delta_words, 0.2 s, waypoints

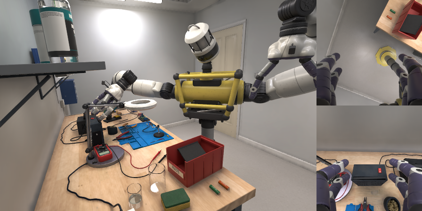R -440 273 1042, -68 63 -36, -48 -1 88, 143, tips 30 -85 234, 29 84 235, -29 86 235, -29 -87 235. L 534 147 675, 0 100 0, -80 0 60, 202, tips 29 117 235, 29 -117 235, -29 -117 235, -29 117 235. Camera 498, -1 23 97, 100 6 0

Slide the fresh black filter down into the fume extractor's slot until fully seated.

R right 13 up 24 away 6 tipaway 1 tipright 2 open 7t500497500i500504500m500502500r500499500 L right 0
